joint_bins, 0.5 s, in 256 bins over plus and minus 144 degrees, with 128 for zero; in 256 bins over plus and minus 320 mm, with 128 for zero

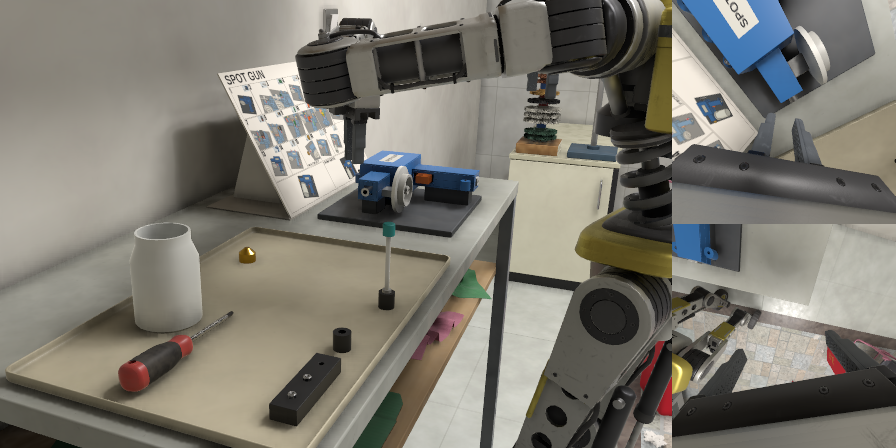R joints 108 78 -94 126 101 -99 4, 330 -309 221, 0 0 -100, 71 -71 0, 110. L joints 76 35 -76 97 79 -97 -56, 462 140 128, 1 0 -100, -90 44 -1, 25. Torso joints 466. Base. Camera -328 1050 391, 64 -70 -31, -74 -68 1

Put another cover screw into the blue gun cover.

128 128 128 128 128 128 128 255 124 143 131 142 129 129 159 58 128 128 128 128
